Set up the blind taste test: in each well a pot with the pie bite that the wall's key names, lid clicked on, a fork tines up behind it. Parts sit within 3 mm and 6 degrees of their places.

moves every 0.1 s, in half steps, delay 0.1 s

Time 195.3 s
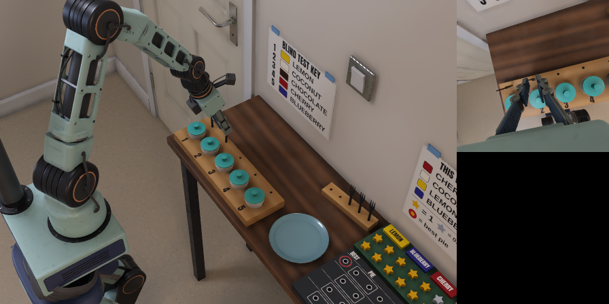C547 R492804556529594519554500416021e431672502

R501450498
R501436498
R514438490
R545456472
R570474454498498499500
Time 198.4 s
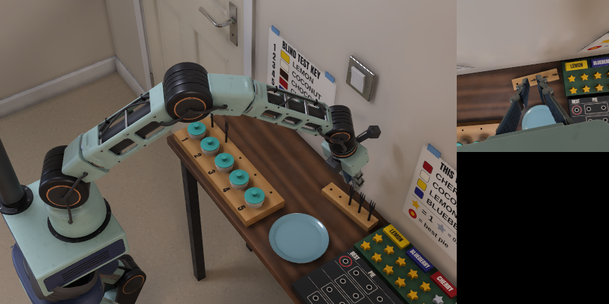C547 R575800499526594522564500423021e478696471

R500528500
R500530500
R500528500
R500522500
R500512500
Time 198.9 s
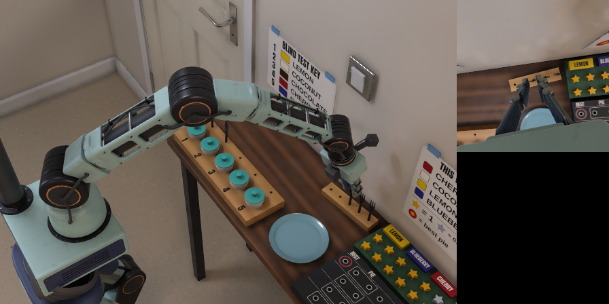C547 R575807499526594522564500423021e481699471

R500506500
R500502500
hold
hold
R500500500500500500492
hold
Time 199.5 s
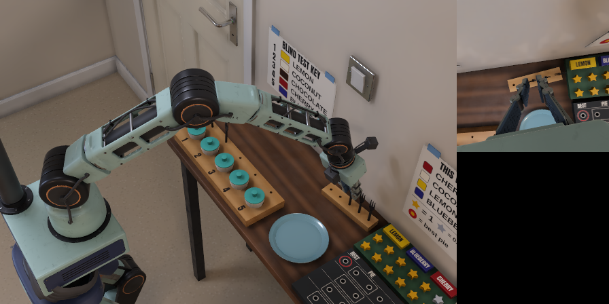C547 R575809499526594522564500423020e481699471

hold
hold
R500488500
R500466500500500500495
R497444501
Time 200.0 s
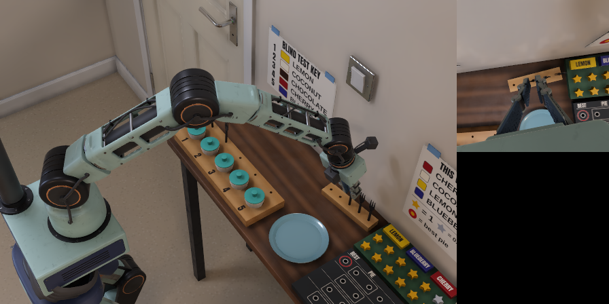C547 R575807499526594522564500423016e480698471

R492432504
R471442515500502500500
R439464533500504500500
R416482548500504500500
R408492551500504500500
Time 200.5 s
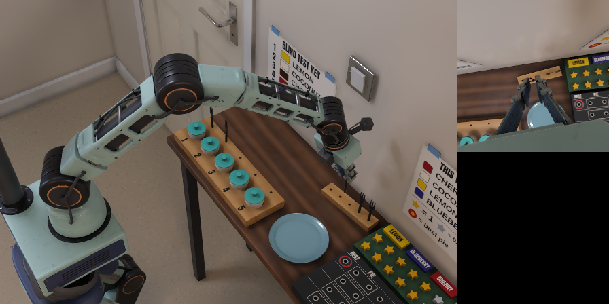C547 R566793504527594521562500422015e468685474

R409502550499504502500
R408506551501504503500
R408508551501504503500
R408508551499504502500
R408510551499504502500
